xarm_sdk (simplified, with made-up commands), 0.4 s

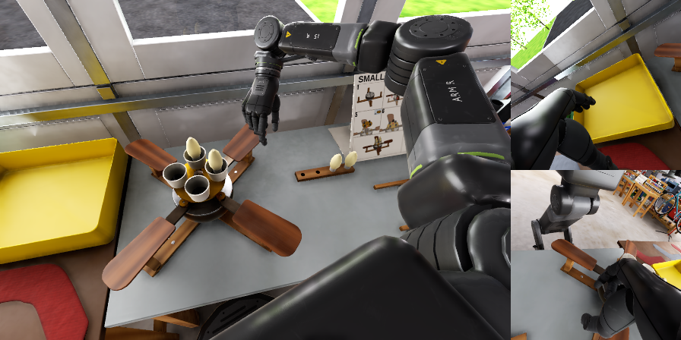R 426 -272 234, -20 -10 -97, -54 84 3, 30, tips 15 16 124, 15 78 125, 6 44 75, -10 40 66, -21 39 59. L 447 351 325, 0 0 -100, -100 0 0, 96, tips 15 12 123, 21 -106 124, 4 -106 125, -13 -107 122, -28 -104 102. Base. Head -28 52. Camera 61 -34 643, 54 -29 -79, -47 -88 0
right.set_servo_cartesian([425.9, -272.4, 233.8, 178.3, -12.8, -146.8])
right.set_gripper_position(265)
right.move_thumb(14.8, 15.9, 124.0)
right.move_index(14.9, 77.8, 125.1)
right.move_middle(6.0, 44.0, 74.8)
right.move_ring(-9.8, 40.0, 66.4)
right.move_little(-21.4, 38.8, 59.4)
left.set_servo_cartesian([446.9, 351.2, 325.0, 179.9, -0.1, -90.0])
left.set_gripper_position(850)
left.move_thumb(15.0, 12.0, 123.1)
left.move_index(21.1, -105.7, 124.2)
left.move_middle(4.0, -106.2, 125.3)
left.move_ring(-12.5, -106.9, 121.5)
left.move_little(-28.1, -104.4, 102.2)
base.move(0.0, 0.0, 0.0)
head.move(-28.0, 52.1)

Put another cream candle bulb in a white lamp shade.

right.set_servo_cartesian([397.1, -378.3, 182.7, 179.2, -13.6, -144.5])
right.set_gripper_position(264)
right.move_thumb(14.9, 15.7, 124.0)
right.move_index(14.8, 78.0, 125.1)
right.move_middle(6.0, 44.0, 74.7)
right.move_ring(-9.8, 40.1, 66.4)
right.move_little(-21.0, 38.9, 58.9)
left.set_servo_cartesian([446.6, 350.9, 324.9, 179.8, -0.1, -90.0])
base.move(-0.1, 0.0, 0.0)
head.move(-27.9, 52.0)
